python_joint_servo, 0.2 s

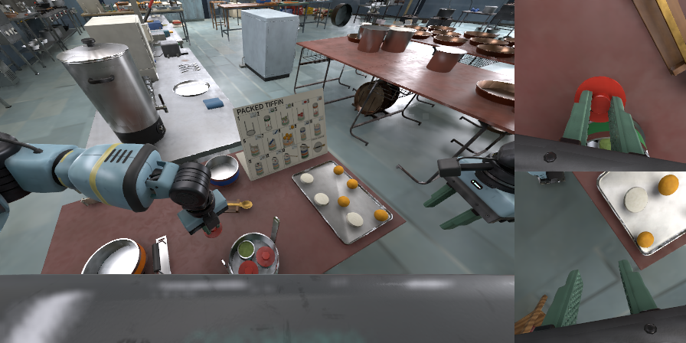R joints 125 89 -101 131 -84 96 -50, 310 -400 246, 0 0 -100, 100 4 0, 42. L joints 102 37 -107 125 77 -76 -49, 343 134 99, 1 0 -100, 65 -76 0, 20. Torso joints 487. Base. Head 0 49. Camera 131 0 588, 66 0 -75, 0 -100 0
right.servo_j([2.176, 1.553, -1.763, 2.289, -1.465, 1.683, -0.873])
right.gripper.move(0.042)
left.servo_j([1.789, 0.647, -1.874, 2.181, 1.348, -1.323, -0.860])
left.gripper.move(0.020)
torso.move(0.487)
base.move(0.000, 0.000, 0.000)
head.move(0.000, 0.849)

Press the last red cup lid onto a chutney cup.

right.servo_j([2.179, 1.554, -1.760, 2.290, -1.463, 1.684, -0.873])
left.servo_j([1.767, 0.471, -1.846, 2.175, 1.348, -1.355, -0.700])
left.gripper.move(0.000)
head.move(0.000, 0.848)
